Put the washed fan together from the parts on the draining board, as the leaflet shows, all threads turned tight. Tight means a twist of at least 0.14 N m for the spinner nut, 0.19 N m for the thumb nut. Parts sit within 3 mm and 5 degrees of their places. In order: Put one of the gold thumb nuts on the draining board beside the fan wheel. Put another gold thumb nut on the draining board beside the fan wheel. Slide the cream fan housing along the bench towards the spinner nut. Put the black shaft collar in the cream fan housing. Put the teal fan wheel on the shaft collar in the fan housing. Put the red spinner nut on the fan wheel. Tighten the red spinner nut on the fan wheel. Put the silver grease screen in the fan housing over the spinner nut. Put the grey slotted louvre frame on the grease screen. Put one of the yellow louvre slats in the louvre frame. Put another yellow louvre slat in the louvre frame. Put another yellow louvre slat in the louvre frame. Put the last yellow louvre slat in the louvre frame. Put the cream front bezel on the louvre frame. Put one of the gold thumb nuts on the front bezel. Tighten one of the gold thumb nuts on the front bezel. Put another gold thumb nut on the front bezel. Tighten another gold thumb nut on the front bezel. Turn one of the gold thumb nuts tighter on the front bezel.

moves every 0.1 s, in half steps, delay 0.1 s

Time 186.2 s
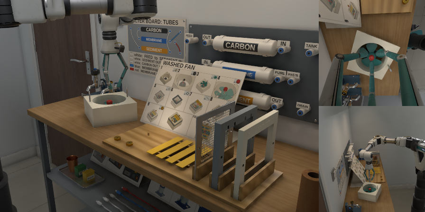C519 R450588579501600501403502477031t500478699i519511700m482511700e485500501

R602466359502534498500t500503499i495497498m505497498
R604468357500534496500t500511497i485491495m515491495
R604466357500536496500t500501500i497499499m503499499
R602466359500534496500t500507498i491495497m509495497
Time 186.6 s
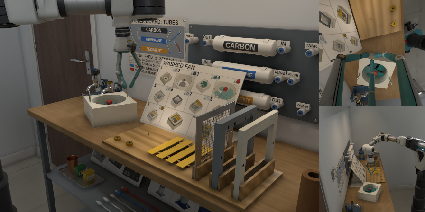C519 R469582555503600503400503496008t500487697i508504696m492504696e490499472

R602468359502534498500t500495502i508505503m491505503
R602468359502534498500i507504503
R604468357502536498500e453520347
R604466357502536496500m497502501e443524358
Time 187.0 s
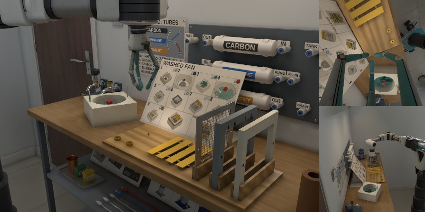C519 R487577532504600504401504517021t500482699i514508699m486508699e487501444

R604468357502536496500e440530372
R602466359502534496500e439528384
R602468359504534498500e441528404
R602468359504534498500e444524418
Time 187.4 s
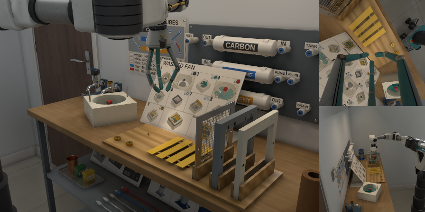C519 R505572508507600505407504537023t500482699i515509700m484509700e477505421

R604468357504534498500e447522429
R604468357504534496500e453518443
R602470359504534498500e462514456
R597472365504534498500e471508467
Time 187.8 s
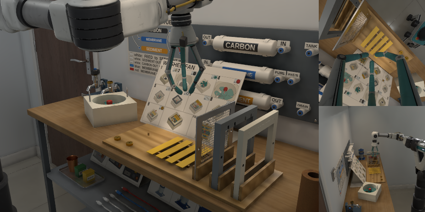C519 R523567484508599507416503554023t500482699i515509700m484509700e468509408

R583484385502530498500e482504480
R567498410500522496500e487502487
R543510446500514496500e498502498
R523516474
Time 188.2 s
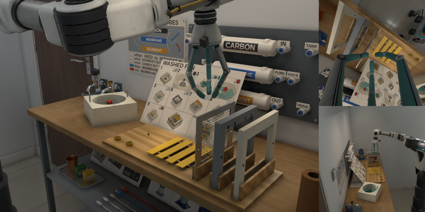C519 R538565466510599508426502567023t500482699i515509700m484509700e464510403

R507512491
R500506500
R498500502
hold
